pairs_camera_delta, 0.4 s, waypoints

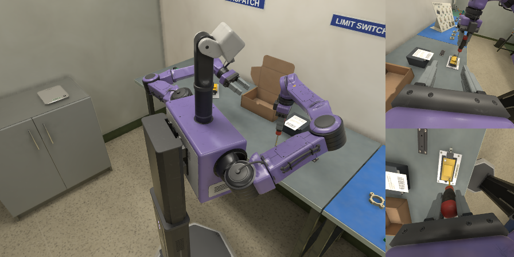R 400 -17 1200, 2 78 63, -49 56 -67, 29. L 256 -199 1336, 70 65 -29, -67 47 -57, 58. Base. Camera 942, -2 -78 -62

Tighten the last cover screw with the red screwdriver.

R: position x=+1 y=+7 z=+6 rotation rx=-0.7 ry=-23.5 rz=-18.9 grip=-10 | L: position x=+0 y=+0 z=+0 | base forward=+0 left=+0 turn_left=+0.0
